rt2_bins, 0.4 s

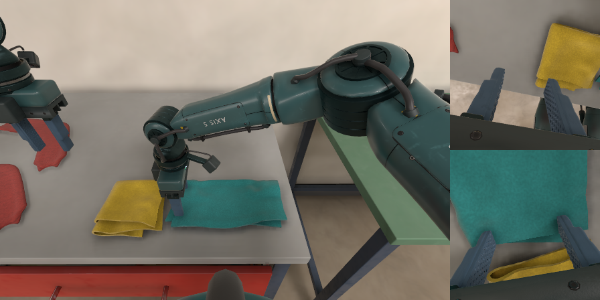R 434 108 201, 0 0 -100, -100 -1 0, 70. L 436 337 368, 0 0 -100, 1 -100 0, 45. Base. Head 0 41. Camera 113 0 636, 75 0 -66, 0 -100 0

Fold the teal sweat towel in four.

0 128 128 125 128 128 128 93 128 128 128 128 128 128 150 128 128 128 128 128
